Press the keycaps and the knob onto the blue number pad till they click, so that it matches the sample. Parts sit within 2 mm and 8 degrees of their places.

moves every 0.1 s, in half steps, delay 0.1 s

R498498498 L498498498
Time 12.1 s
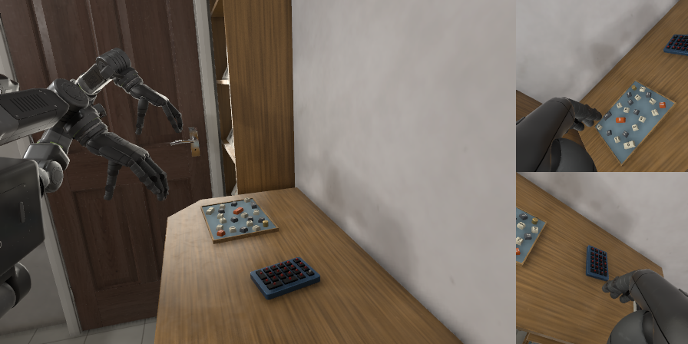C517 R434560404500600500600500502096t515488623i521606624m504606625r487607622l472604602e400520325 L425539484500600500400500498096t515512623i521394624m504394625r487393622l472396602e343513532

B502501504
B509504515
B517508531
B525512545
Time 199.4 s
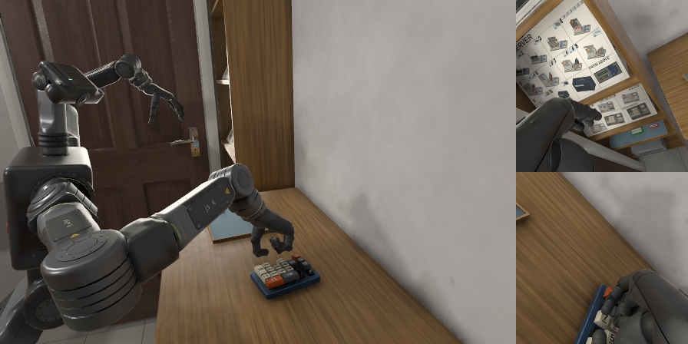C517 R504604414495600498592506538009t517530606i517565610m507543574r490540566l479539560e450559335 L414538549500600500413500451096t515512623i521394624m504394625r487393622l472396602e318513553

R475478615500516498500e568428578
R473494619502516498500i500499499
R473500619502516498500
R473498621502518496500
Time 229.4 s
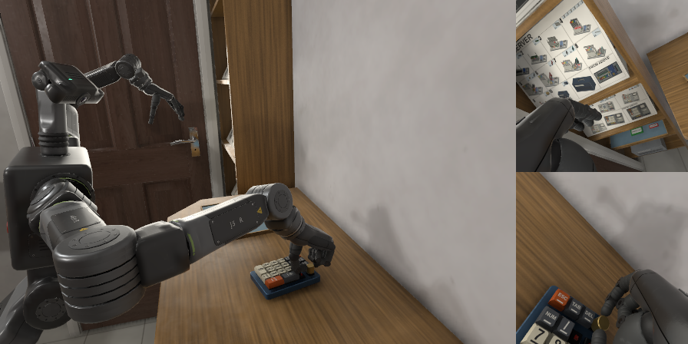C517 R526610400501600500591499542009t517530606i518563608m506544563r490542556l478542551e449560334 L414539549500600500413500451096t515512623i521394624m504394625r487393622l472396602e318513553

R498496500m500500506r500499504l501498504
R498486500m500500506r500500503l501499506
R496476500r500500502
R481480492497500506500r500500502
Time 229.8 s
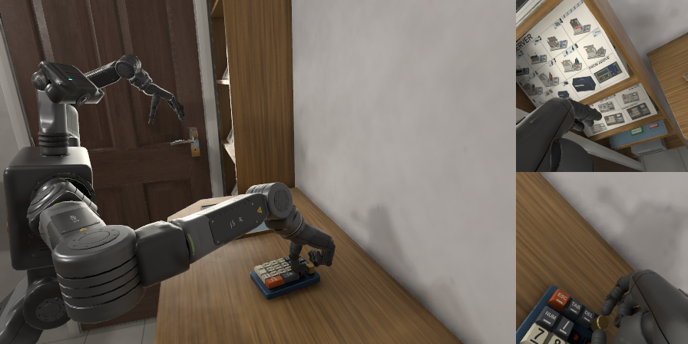C517 R526608400501600500591499542009t517530606i518564608m506543572r490540562l479539557e449560334 L414539549500600500413500451096t515512623i521394624m504394625r487393622l472396602e318513553

R468490483493500515500m500500501r500500502
R477500486r500500502
R492506497498500504500r500500502
R498510500
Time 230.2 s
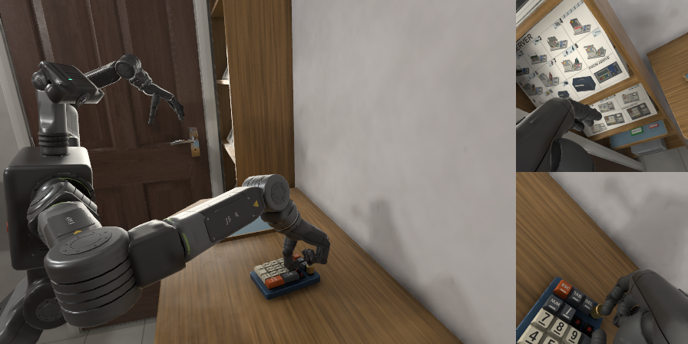C517 R522607398494600498591506542009t517530606i518564608m506543574r490540564l479539559e447561333 L414539549500600500413500451096t515512623i521394624m504394625r487393622l472396602e318513553

R500510502
R498514500
R498516500i499501501
R498520500
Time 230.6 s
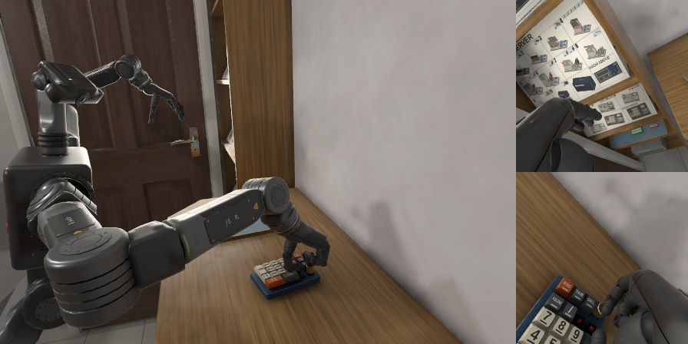C517 R522608398495600498591506542008t517530606i518562606m506543574r490540566l479539559e447561333 L414539549500600500413500451096t515512623i521394624m504394625r487393622l472396602e318513553

R498522498i499503502
R498526498i499504504
R496528498
R496528496i498505506
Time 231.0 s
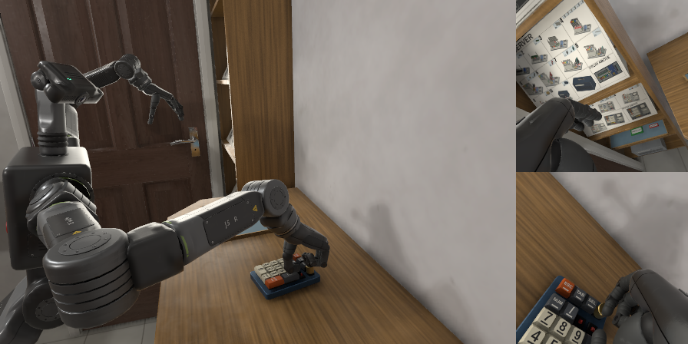C517 R522609398496600498591504542007t517530606i519561604m506543574r490540566l479539559e447561333 L413539549500600500413500451096t515512623i521394624m504394625r487393622l472396602e318513553

Ri498506507
Ri498507508
hold
R496526496i497508508
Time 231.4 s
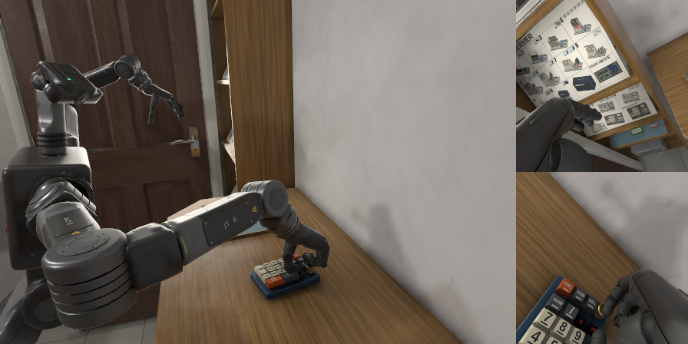C517 R522609398497600499591504542007t517530606i518561604m506543574r490540566l479539559e447561332 L413539549500600500413500451096t515512623i521394624m504394625r487393622l472396602e318513553

R496510496i497508508
R498490498i497509508
R513486507500500500500i498508507
R528492517503500492500
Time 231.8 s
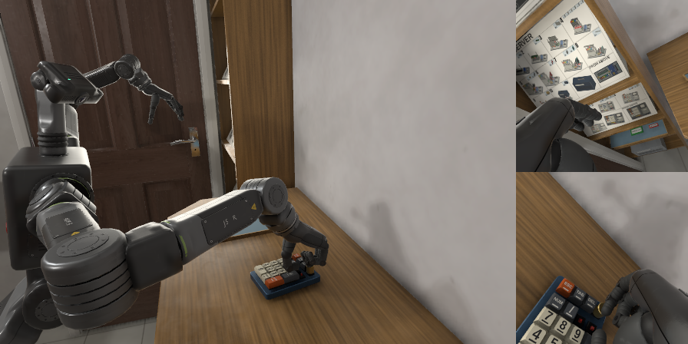C517 R522607398495600498591505542010t517530606i517566611m506543574r490540566l479539559e448561333 L414539549500600500413500451096t515512623i521394624m504394625r487393622l472396602e318513553

R524498516503500490500i499503501
R509498507i500498497
R500496502i501494495
Ri501494495
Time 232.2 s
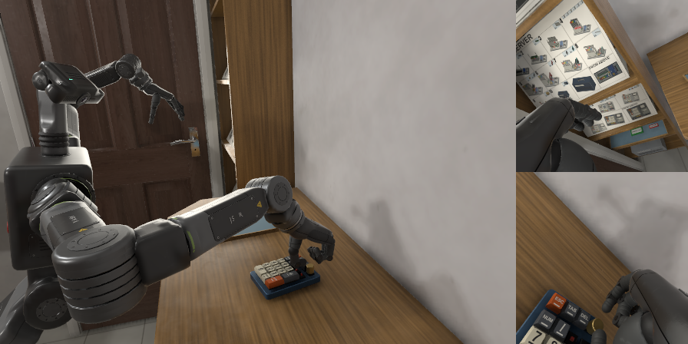C517 R526606400500600500591500542011t517530606i516569612m506543574r490540566l479539559e449560334 L414539549500600500413500451096t515512623i521394624m504394625r487393622l472396602e318513553

Ri501496497
hold
hold
R487500493497500506500
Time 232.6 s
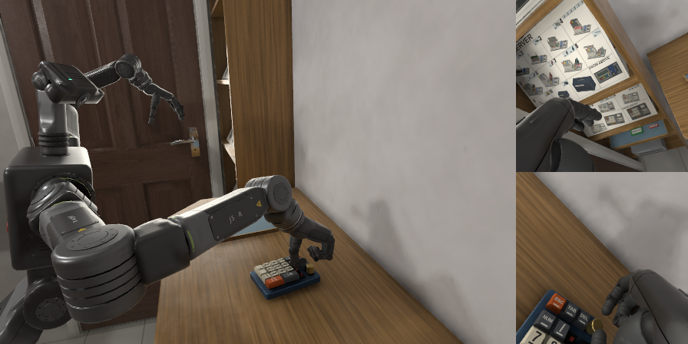C517 R526606400500600500591500542009t517530606i518564608m506543574r490540566l479539559e449560334 L414539549500600500413500451096t515512623i521394624m504394625r487393622l472396602e318513553

R472500483493500513500
R474502484495500511500
R487508493
R498510500
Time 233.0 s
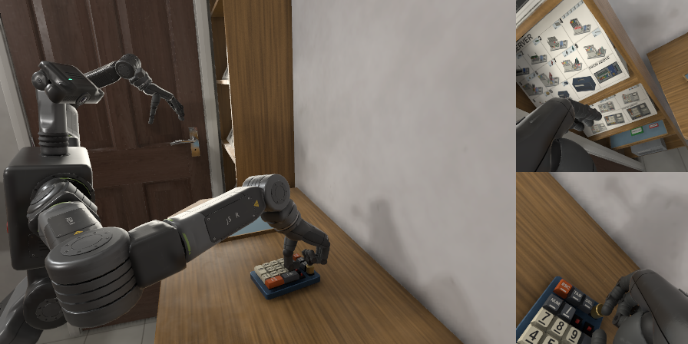C517 R522607397494600497591507541009t517530606i518564608m506543574r490540566l479539559e448561333 L414539549500600500413500451096t515512623i521394624m504394625r487393622l472396602e318513553

R500510502
R498512502
R498516500
R498518500
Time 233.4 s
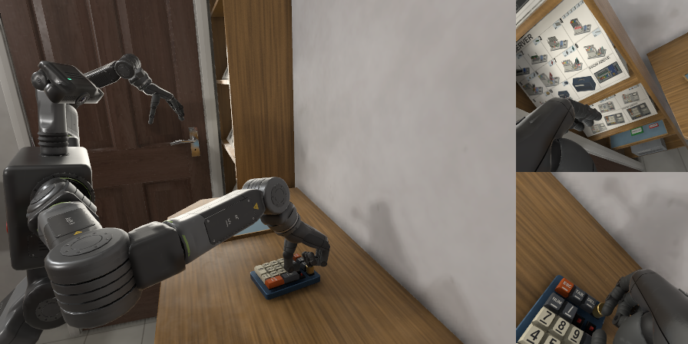C517 R522608398495600498591506542008t517530606i518562606m506543574r490540566l479539559e448561333 L414539549500600500413500451096t515512623i521394624m504394625r487393622l472396602e318513553

R498522498i499502503
R496526498i499503504
R496528498i499504505
R496530498i498505505
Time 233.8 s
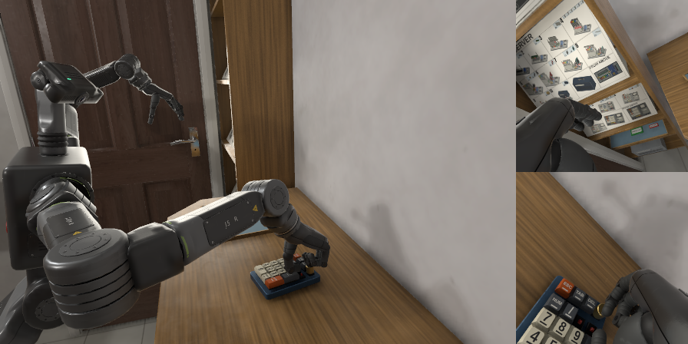C517 R522609398496600498591504542007t517530606i518561604m506543574r490540566l479539559e447561333 L413539549500600500413500451096t515512623i521394624m504394625r487393622l472396602e318513553

Ri498506506
Ri498506507
Ri498507508
Ri498508508
R494532497i498509508
R496534496i498509509
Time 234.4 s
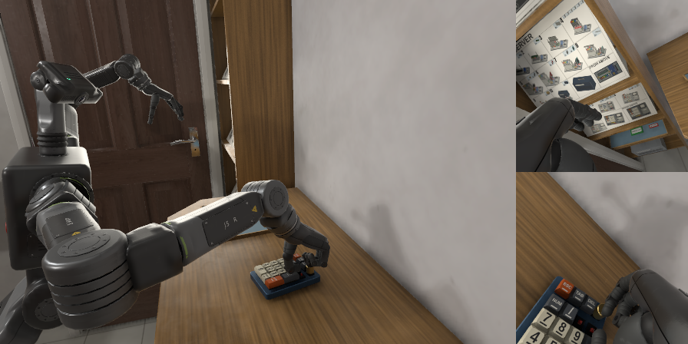C517 R522609398497600499591504541007t517530606i518561605m506543574r490540566l479539559e447562332 L413539549500600500413500451096t515512623i521394624m504394625r487393622l472396602e318513553

R496536498i497509509
Ri497509508
Ri497511509
hold
R495534494
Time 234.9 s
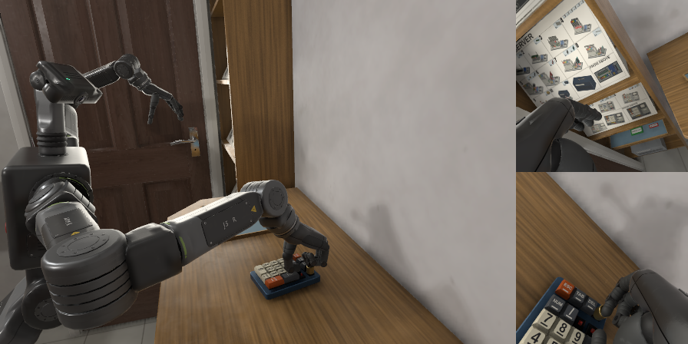C517 R522608398497600499591503542007t517530606i518561606m506543574r490540566l479539559e447562332 L413539549500600500413500451096t515512623i521394624m504394625r487393622l472396602e318513553

R495516494
R496492496i497511508
R493480509i498510506
R485472528
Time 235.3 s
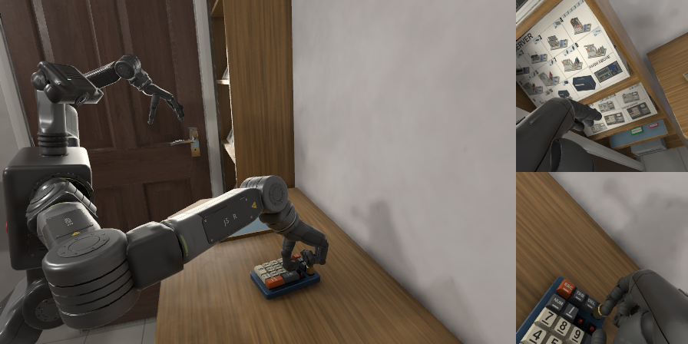C517 R521606398494600497591506542012t517530606i516570614m506543574r490540566l479539559e448561333 L414539549500600500413500451096t515512623i521394624m504394625r487393622l472396602e318513553

R467470559500500500500i500502499e515474515 Le498500500
R450472587500498498500i501493495
R439482602i502492494
R438494606500498500500i501493496
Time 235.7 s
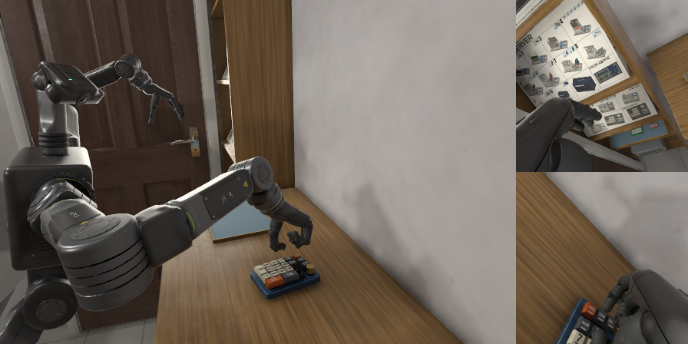C517 R512601415495600497590506542010t517530606i517567610m506543574r490540566l479539559e453556337 L414538549500600500413500451096t515512623i521394624m504394625r487393622l472396602e318513553

R440498608i501497498e541458548
R440500608502500498500e544450562
R438498606
R436500607502498498500
